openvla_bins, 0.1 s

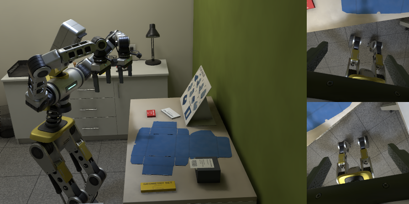R -246 -82 1694, 3 91 41, -34 40 -85, 110. L -157 -140 1976, 3 91 41, -34 40 -85, 110. Base. Camera 1059, -3 -91 -41

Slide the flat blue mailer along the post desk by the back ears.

128 128 128 128 128 128 255 128 128 128 128 128 128 255 134 128 117
